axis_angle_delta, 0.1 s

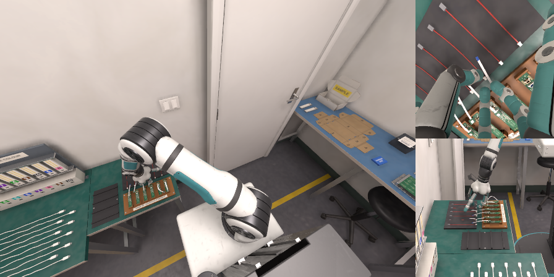R 529 350 853, 24 -5 -97, -95 20 -25, 18, tips 0 -17 146, 110 -36 132, 10 14 146, -10 14 147, -111 -36 131. Base. Camera 12 159 1731, 58 -26 -77, -40 -92 0

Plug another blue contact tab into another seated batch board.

position: -0.2 0.0 -1.3; gripper: 1.9; thumb: 0.0 -0.1 0.1; index: 0.2 -0.1 -0.3; middle: 0.0 0.0 0.0; ring: 0.0 0.0 0.0; little: -0.2 0.0 -0.2
base: 0.0 0.0 0.0
